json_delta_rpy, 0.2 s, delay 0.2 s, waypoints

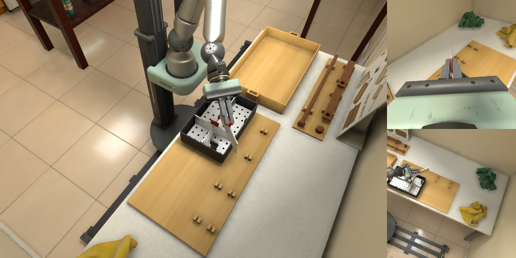R 468 -347 195, 66 -61 -44, -68 -73 0, 5. Base. Camera 642 -803 851, -31 47 -83, 83 55 0

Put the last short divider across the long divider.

{"arm": {"position": {"x": -41.2, "y": 80.6, "z": -10.0}, "rotation": {"roll": 2.3, "pitch": 3.2, "yaw": 24.9}, "grip": 0.00}, "base": {"forward": 0.0, "left": -0.3, "turn_left": 0.0}}
